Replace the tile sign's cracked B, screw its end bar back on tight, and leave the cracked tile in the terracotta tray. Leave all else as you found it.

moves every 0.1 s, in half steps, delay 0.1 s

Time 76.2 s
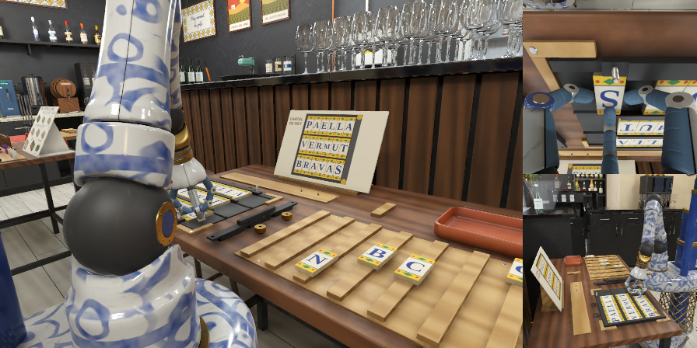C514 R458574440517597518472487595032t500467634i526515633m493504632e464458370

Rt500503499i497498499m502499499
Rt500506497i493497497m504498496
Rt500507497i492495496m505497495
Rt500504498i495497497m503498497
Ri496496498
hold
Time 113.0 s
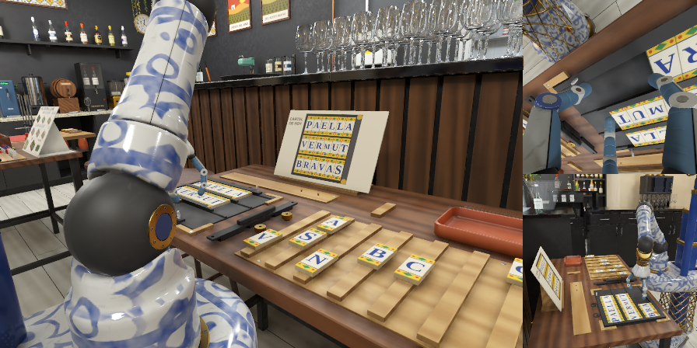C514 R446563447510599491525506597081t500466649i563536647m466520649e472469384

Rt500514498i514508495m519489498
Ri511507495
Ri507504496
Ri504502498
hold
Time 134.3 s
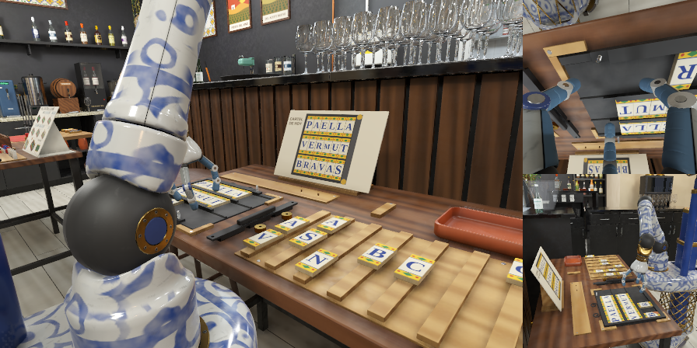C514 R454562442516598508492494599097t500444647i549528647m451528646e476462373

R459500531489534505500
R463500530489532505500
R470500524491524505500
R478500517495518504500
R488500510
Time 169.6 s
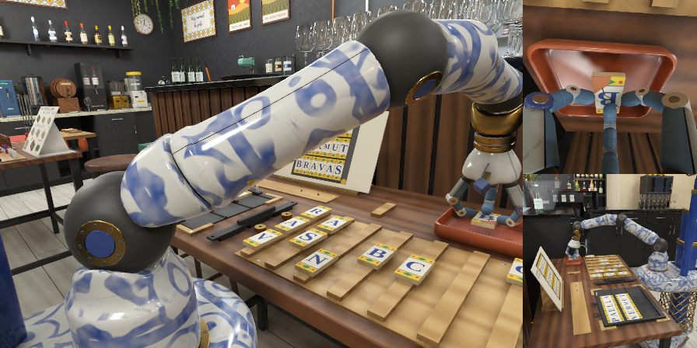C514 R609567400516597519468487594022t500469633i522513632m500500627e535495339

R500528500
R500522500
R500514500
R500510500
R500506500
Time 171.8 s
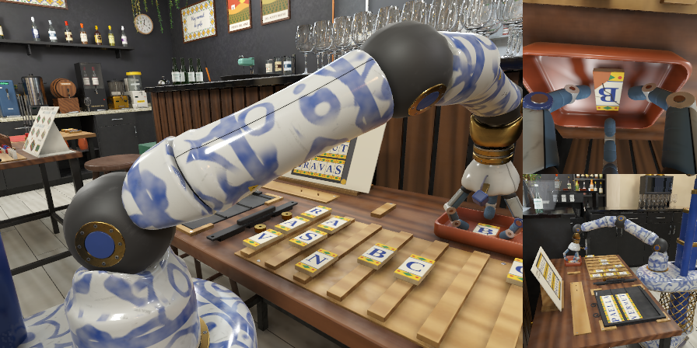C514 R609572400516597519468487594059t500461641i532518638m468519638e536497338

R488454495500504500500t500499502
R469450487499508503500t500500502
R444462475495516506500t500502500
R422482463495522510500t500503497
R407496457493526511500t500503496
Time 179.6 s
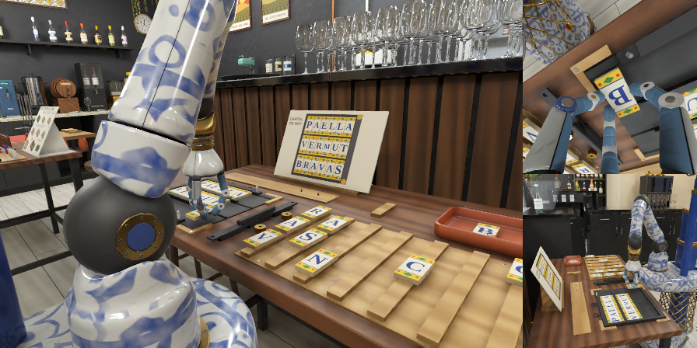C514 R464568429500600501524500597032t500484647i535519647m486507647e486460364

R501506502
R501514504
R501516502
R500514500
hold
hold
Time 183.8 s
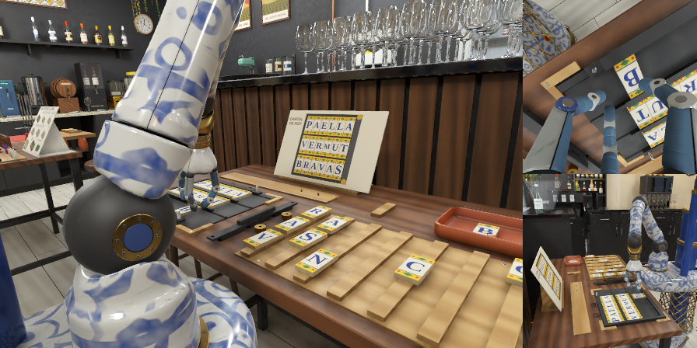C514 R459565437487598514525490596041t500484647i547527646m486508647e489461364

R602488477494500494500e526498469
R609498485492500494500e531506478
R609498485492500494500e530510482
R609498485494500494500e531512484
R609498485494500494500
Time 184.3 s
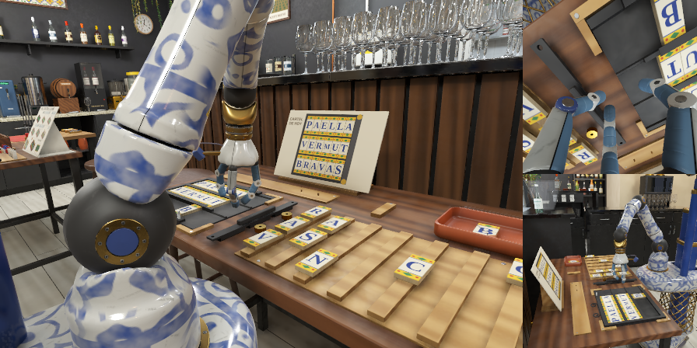C514 R485562432491599509525493597041t500484647i547527646m486508647e496461355

R609498485494500494500
R607500486494500494500
R607498486494500494500
R607498486494500494500
R603498487496500493500
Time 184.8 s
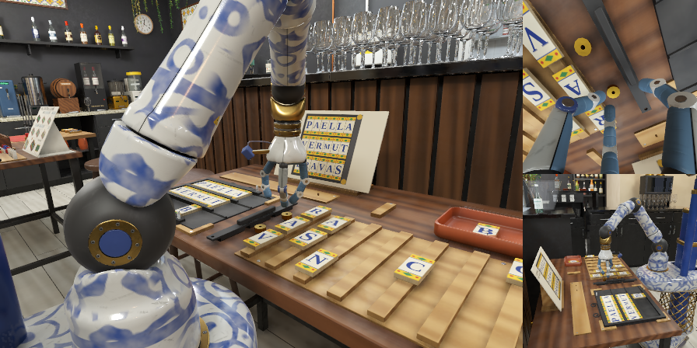C514 R517562427496600504524497597041t500484647i547527646m486508647e506466352

R595502488496500493500
R570512491496500495500e530522503
R542522495e525520505
R520516498499500496500e512510505
R506506500
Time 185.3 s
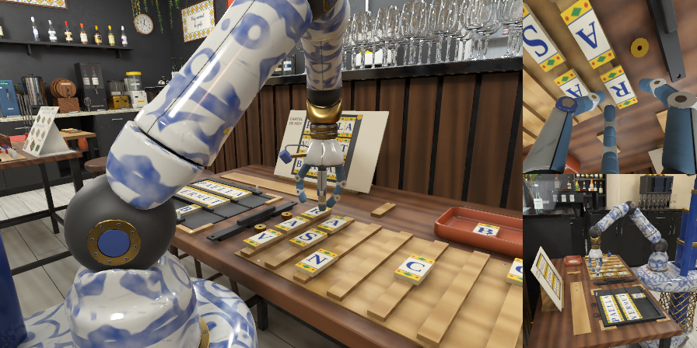C514 R533565425499600501524499597041t500484647i547527646m486508647e513471352

hold
hold
hold
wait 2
R498510501500504500500
R496518501500508500500
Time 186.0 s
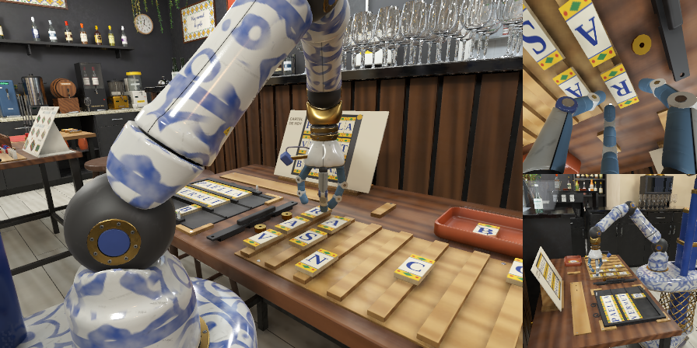C514 R533565425500600501524499597041t500484647i547527646m486508647e512470352

R497522503
R498522501
R500514500
hold
R500500500
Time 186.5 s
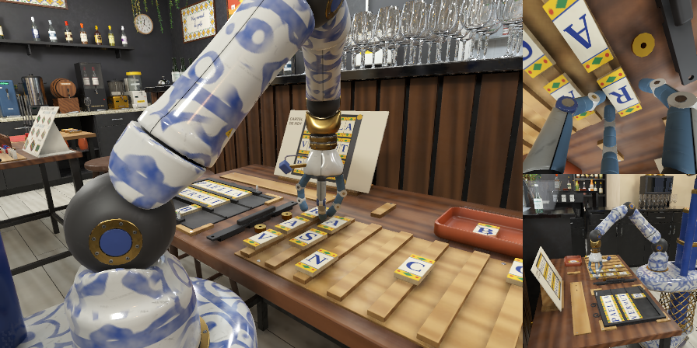C514 R532570426500600501527499596041t500484647i547527646m486508647e513472354

hold
Ri492495501
Ri487493501
Ri488494500
hold
Ri495497499
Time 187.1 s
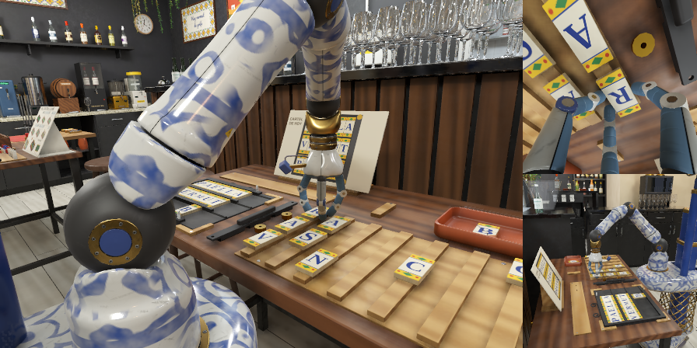C514 R532570426500600501527499596034t500484647i537522647m486507647e513472354

Rt500501499i493496498m501501499
Ri491494498m502501499
Rt500502498i490493498m503502499
Ri489493498
Rt500503499i488492498m504502499
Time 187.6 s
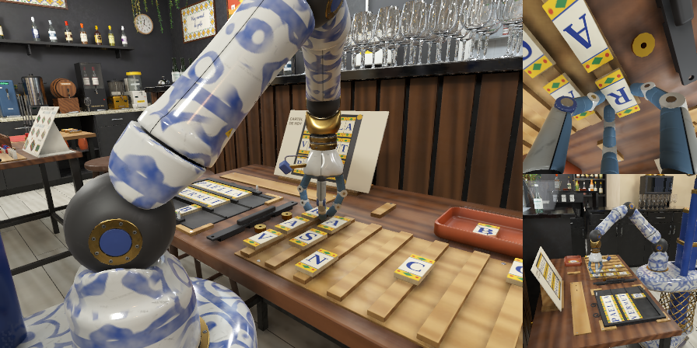C514 R532570426500600501527499596032t500484646i535520646m486507647e513472354

Rt500504499i487492498m505503499
hold
hold
R497478499
R489460499
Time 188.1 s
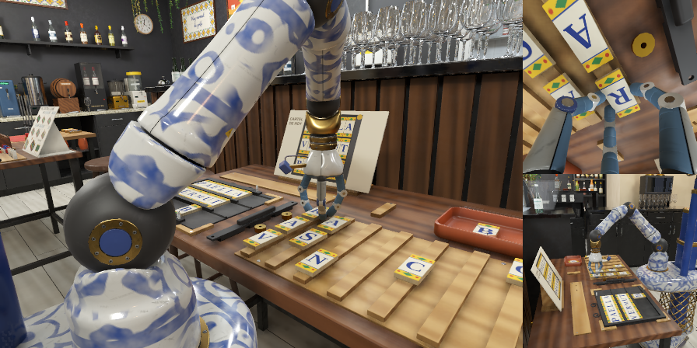C514 R532570426500600501527499596032t500485646i535520647m486508647e513472354

R461460502
R428474503
R403486505
R397494505501498502500
R392498504e464480505
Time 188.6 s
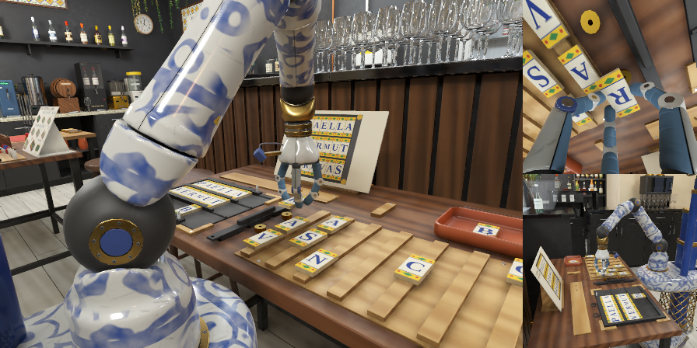C514 R516563426500600501527499596032t500485646i535520647m486508647e505465353

R392498504e464484507
R392498504e464484511
R393500506500498500500
R395500505
R395500505
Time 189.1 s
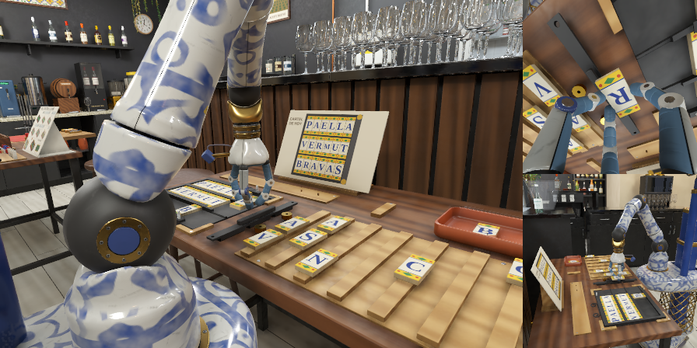C514 R485563428500600501526499597032t500485646i535520647m486508647e492459356

R399502504501498502500
R408510505
R433522508
R461528508
R485520505
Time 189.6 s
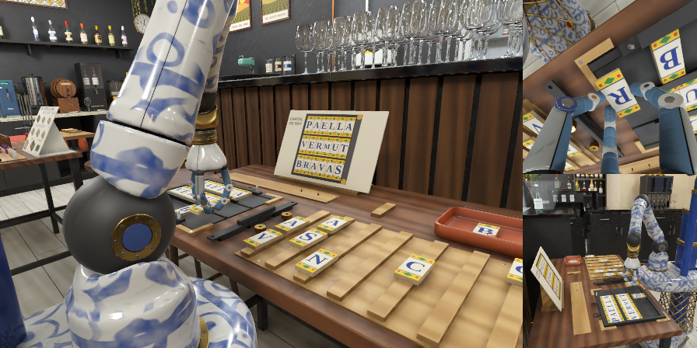C514 R466566429500600501525499597032t500485646i535520647m486508647e487459362

R496508501
hold
hold
R500498500
hold
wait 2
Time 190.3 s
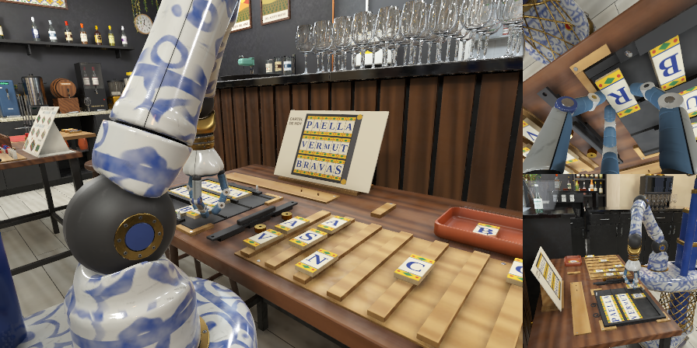C514 R464568429500600501525499597032t500485646i535520647m486508647e487460364

R500506500
R500514500
R500516500
R500512500501500502500
hold
hold
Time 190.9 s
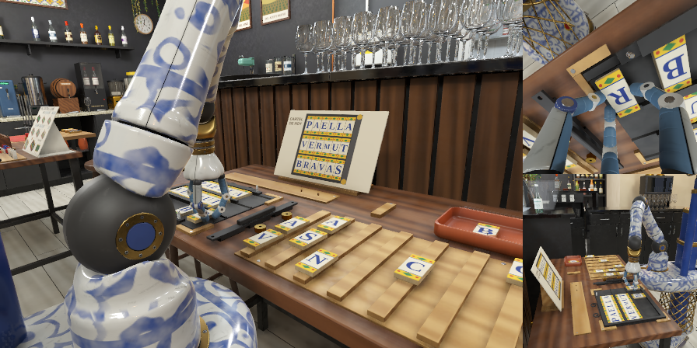C514 R464571429499600501525499597032t500485646i535520647m486508647e488461366

hold
Rt500500501i515509500m501499500
Ri526515498
Rt500499501i527516497m502499500
Ri509505498m500499500
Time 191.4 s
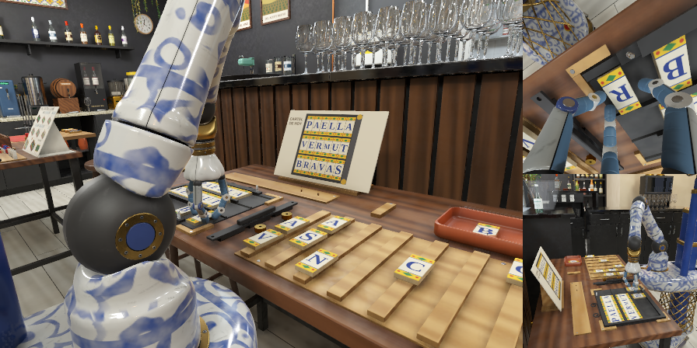C514 R464571429499600501525499597044t500485647i552530647m487508647e488462366

Rt500500499i494496500m499500500
Ri488493501
hold
Ri495497500
hold
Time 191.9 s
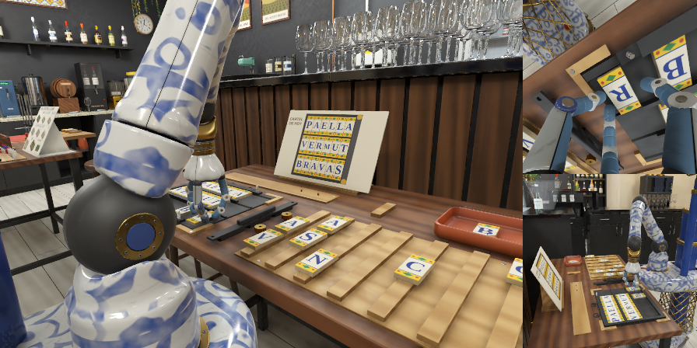C514 R464571430499600501525499597041t500485646i548527647m486507647e488461366

hold
R502500499504500505500
R502500499509500510500
R503500497515498514500e522496468
R501500497518498517500
R490500507513500515500
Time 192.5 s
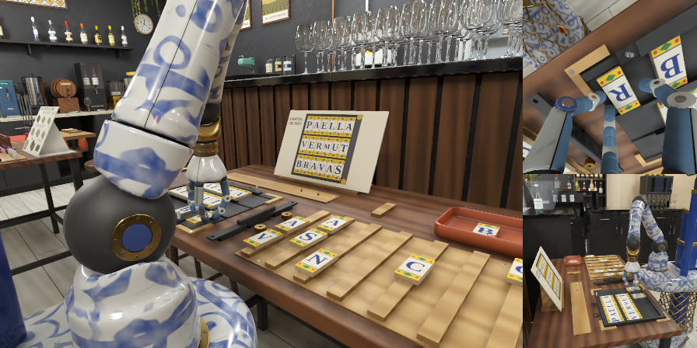C514 R464571430493599507525495597041t500485646i547527646m486507647e490461362

R475500522
R468500533
R464500534
R463500536503500501500
R463500536
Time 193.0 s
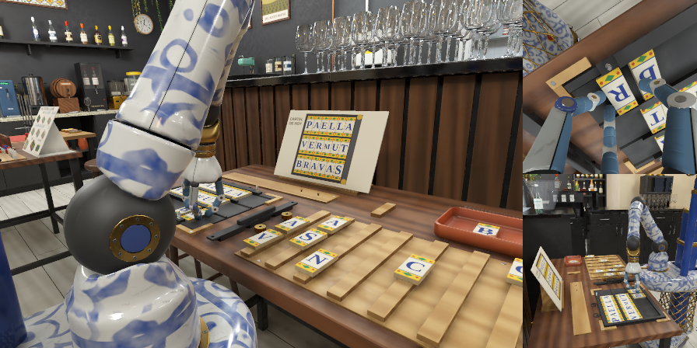C514 R458571435486598513525491596041t500485646i547527647m486507647e492463365

R470500530
R476498524
R483498518
R489500512
R496498501
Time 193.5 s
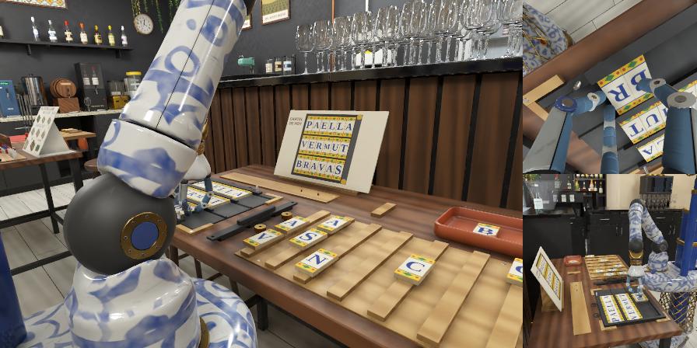C514 R451571443486598513525491596041t500485646i547527647m486507647e489465372

R506498494
R506498494
hold
hold
R513486488
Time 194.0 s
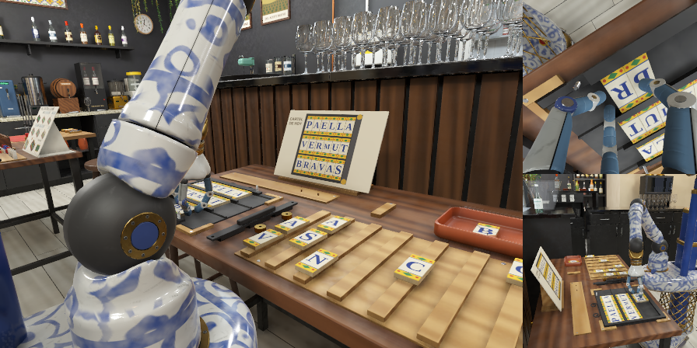C514 R451571442486598514525490596041t500485646i547527647m486507647e489465371

R528472475
R548462460499500498500e511476440
R565464453497500499500
R585474449494500495500
R594488452492500494500
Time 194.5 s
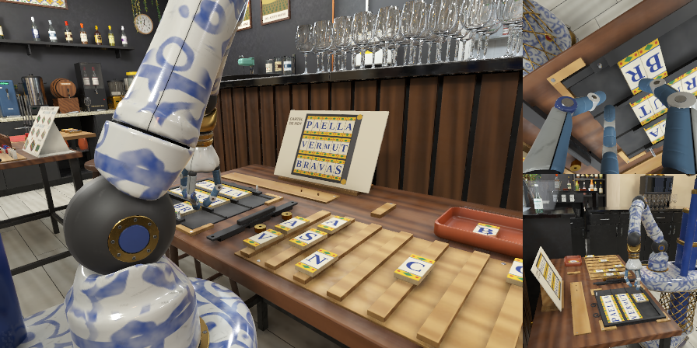C514 R460564435487598514525490596041t500485646i547527647m486507647e491460360

R599496455489500493500
R602498456492500494500e518498463
R599498455492500494500e519498465
R601500454491500492500e517500467
R600500457491500492500
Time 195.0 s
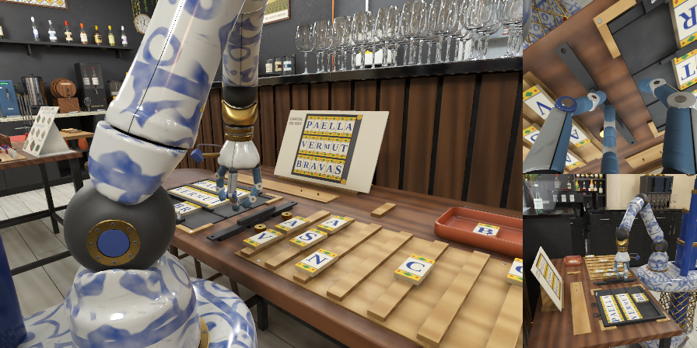C514 R486562423491599508525494597041t500485646i547527647m486507647e494458348

R602498456493500492500
R598498457493500492500
R590500460493500492500
R566512471494500494500
R540522481
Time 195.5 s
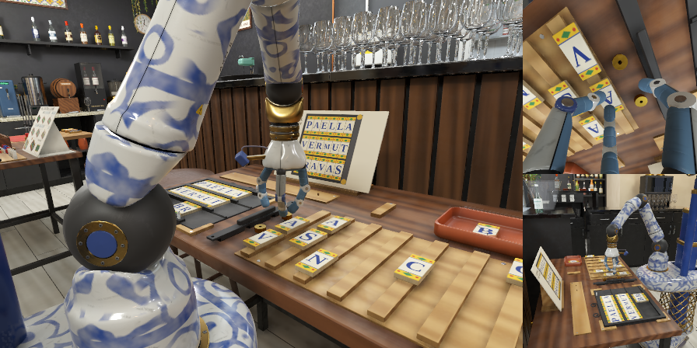C514 R513562411498600502524498597041t500485646i547527647m486507647e499459341

R519518492
hold
hold
hold
hold
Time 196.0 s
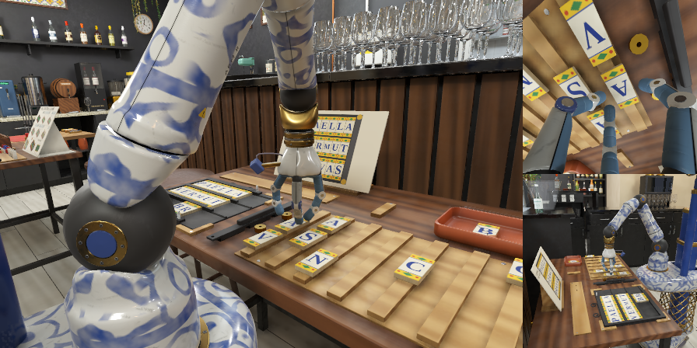C514 R517565409499600501524499597041t500485646i547527646m486507647e500460341

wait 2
R500508500500506500500
R499516503500510500500
R499522503
R498524501
R500516500
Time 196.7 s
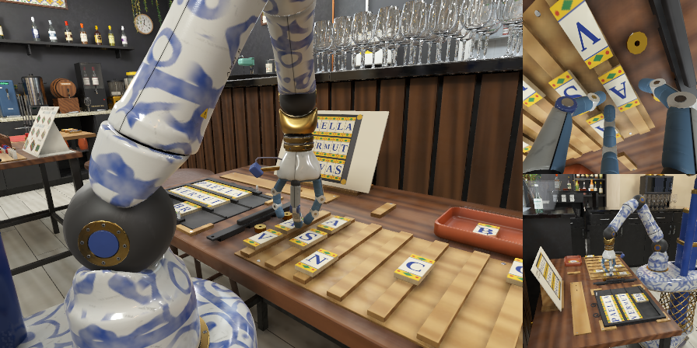C514 R517569410499600501528500596041t500485646i547527647m486507647e502461343

hold
hold
hold
Ri487493500
hold
hold
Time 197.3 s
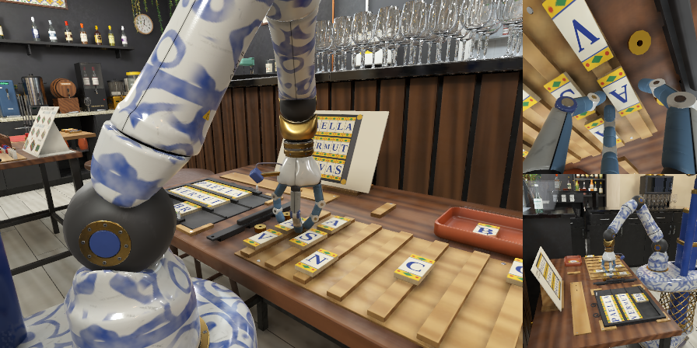C514 R517570410499600501528499596039t500485646i545526647m486507647e502462343

Ri495497500
Ri493496500m501501500
Rt500501501i491495499
Ri490494499m502502500
Ri489493497m503502499
Rt500502499i488492497m504503499
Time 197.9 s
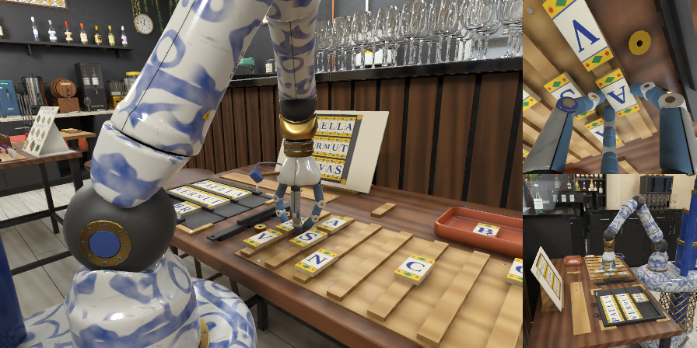C514 R517570410499600501528499596032t500484648i535521647m486507647e502461343

Rt500502498i488491496
hold
hold
R496480501e495496491
R490462503
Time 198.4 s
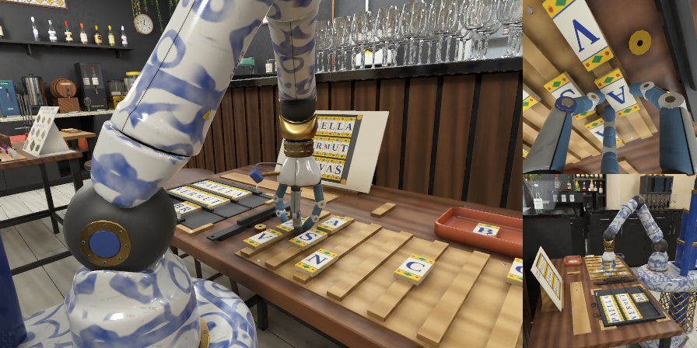C514 R517570410499600501528499596032t500484647i535519647m486507647e502462343

R462460514
R432472525
R410486534500498500500
R402496536
R400500537500498500500
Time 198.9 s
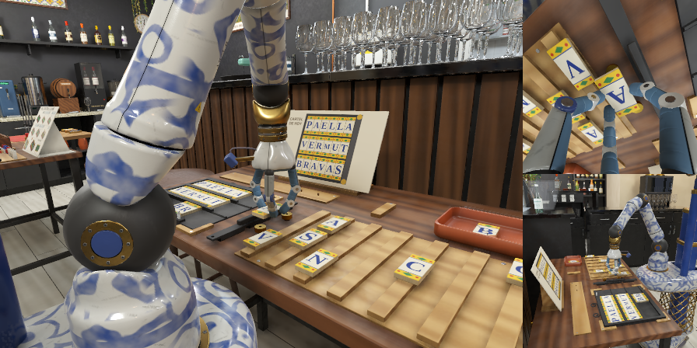C514 R499563416500600501528499596032t500484647i535519647m486507647e494458346

R402500536500496500500e488502535
R400498537
R402500536501498502500
R404504536501498502500
R416512532
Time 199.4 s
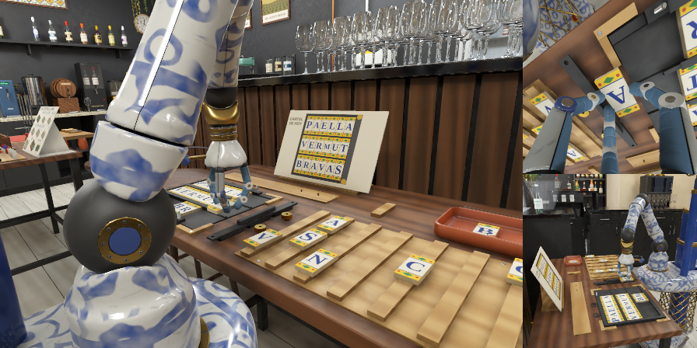C514 R476563425500600500526500597032t500484647i535519647m486507647e490458355

R441522525
R465528517
R483520507
hold
hold
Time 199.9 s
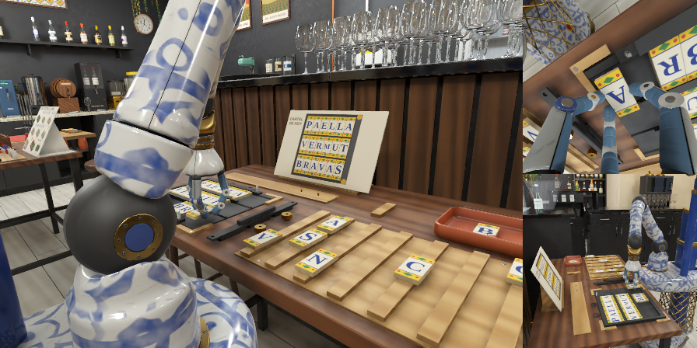C514 R464568430500600500525500597032t500484647i535519647m486507647e489462365

R502500499
hold
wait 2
R501506502502498499500
R501514502
R501516502
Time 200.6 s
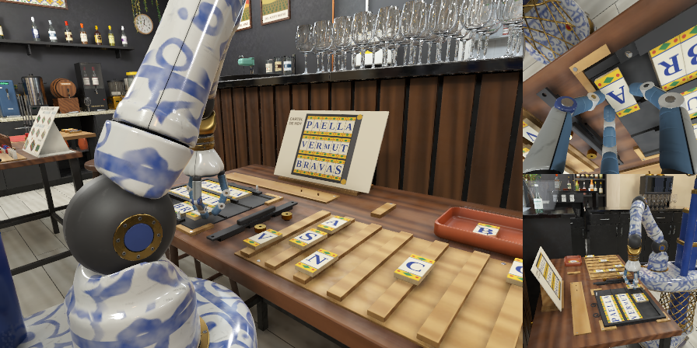C514 R464569430500600501524499597032t500484647i535519647m486507647e489462365

R501512502
R500506500
hold
hold
R500500500
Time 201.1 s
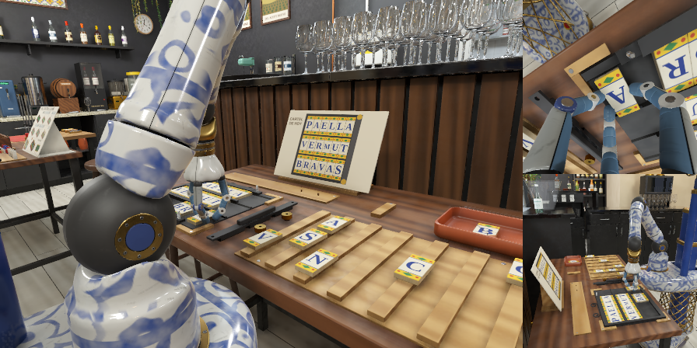C514 R464571430500600501524499597032t500484647i535519647m486507647e490463366

Rt500501500i510506500m501501500
Rt500502500i520512499m502501500
Rt500503500i527516497
Rt500501500i513508499
Rt500499500i497498500m500499500
Ri490494501
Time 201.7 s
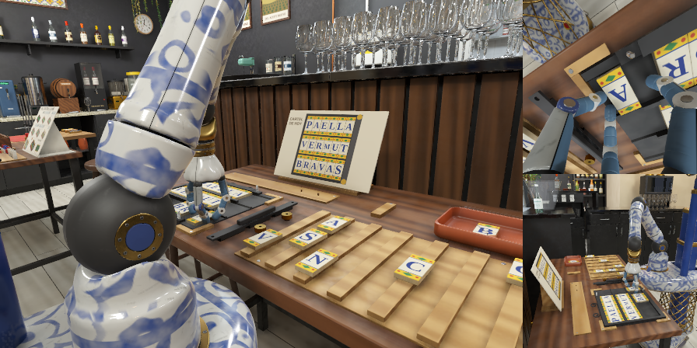C514 R464571430500600501524499597048t500486647i558533645m487508647e490463366

Ri491495501
Rm499500500
hold
hold
R499498498504500505500
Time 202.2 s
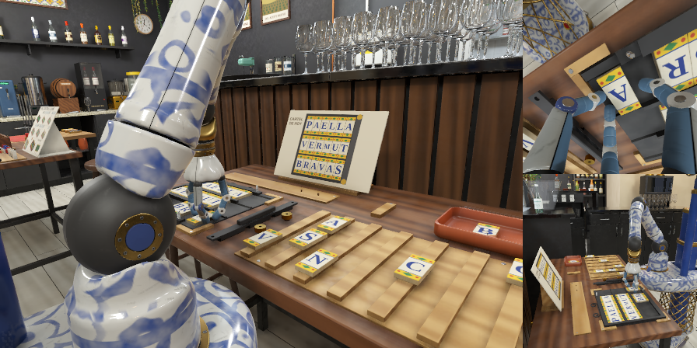C514 R464571430500600501524499597041t500485647i547527647m487508647e490463366

R501498497510500512500
R503498495515500516500
R501498497517500520500e529498464
R490500507513500515500
R477500522507500508500
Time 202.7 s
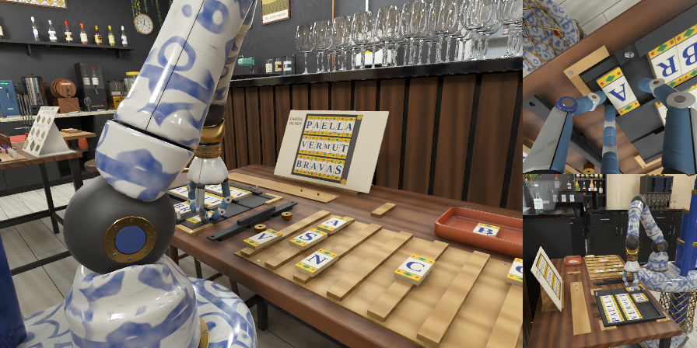C514 R464571430487598513525491596041t500485647i547527647m486508647e494462360

R466500531
R465500536
R463498536
R463498536
R470498530
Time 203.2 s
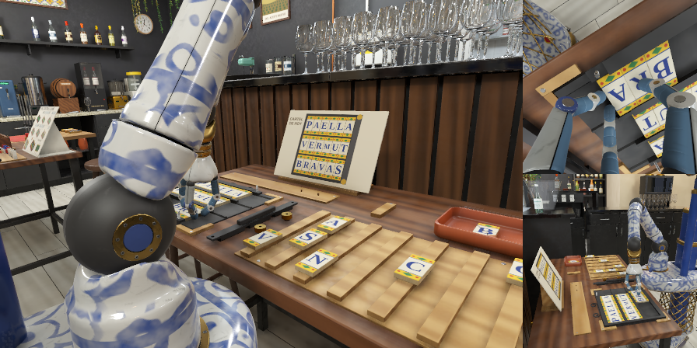C514 R454571439486598513525491596041t500485647i547527647m486508647e492465369

R476500524
R482500516
R487498512
R499498503
R506498494
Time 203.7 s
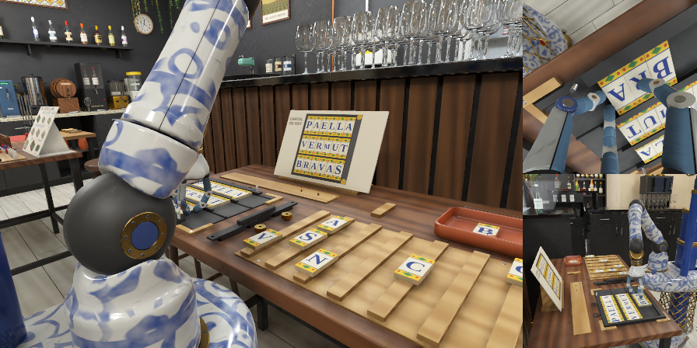C514 R450571443486598513525491596041t500485647i547527647m486508647e490466373

hold
hold
hold
hold
R511488488
R526474475e511484461
